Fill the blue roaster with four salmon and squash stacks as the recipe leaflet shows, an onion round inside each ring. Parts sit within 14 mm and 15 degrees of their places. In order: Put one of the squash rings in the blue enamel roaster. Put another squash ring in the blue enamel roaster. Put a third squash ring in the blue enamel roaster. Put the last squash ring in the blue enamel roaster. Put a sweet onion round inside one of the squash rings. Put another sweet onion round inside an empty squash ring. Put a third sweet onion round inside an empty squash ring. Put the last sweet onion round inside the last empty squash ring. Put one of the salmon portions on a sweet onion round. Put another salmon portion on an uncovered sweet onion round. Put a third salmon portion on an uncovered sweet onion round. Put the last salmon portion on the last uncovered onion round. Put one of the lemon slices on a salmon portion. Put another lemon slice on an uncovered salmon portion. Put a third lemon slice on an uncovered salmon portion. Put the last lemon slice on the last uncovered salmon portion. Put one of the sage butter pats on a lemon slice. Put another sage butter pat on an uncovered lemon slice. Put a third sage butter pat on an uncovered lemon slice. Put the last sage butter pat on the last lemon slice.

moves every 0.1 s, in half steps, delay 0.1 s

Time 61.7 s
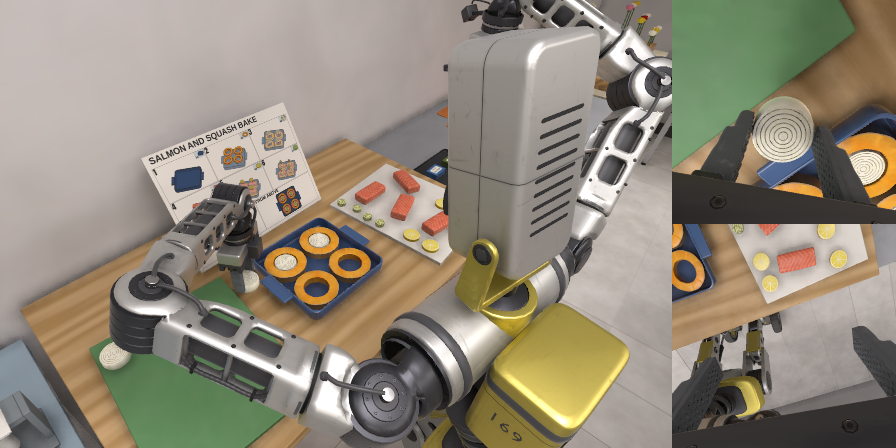C541 R578585447500600500577500564110e633564415 L460670399500600500516500599050e448603329

L599500544500502498500
L600500546
L600500546
L600500546500502500500
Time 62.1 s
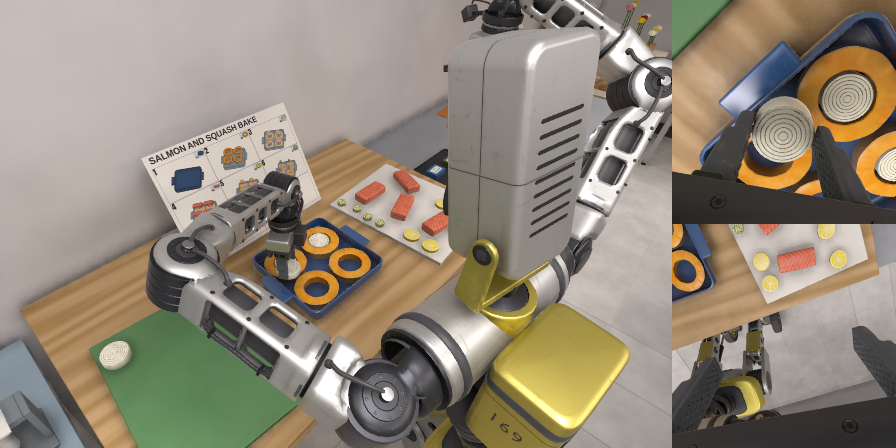C541 R578585447500600500577500564110e633564415 L482670409500600500517500599050e455601344

L600502546
L599506544
L589516539
L574522534502502500500
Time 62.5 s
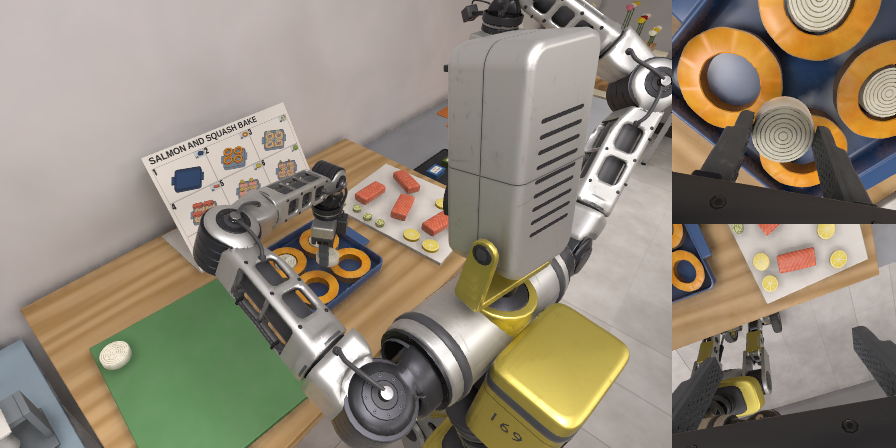C541 R578585447500600500577500564110e633564415 L504671419500600499517501598050e467602359

L550528523
L526528512
L509518505
hold
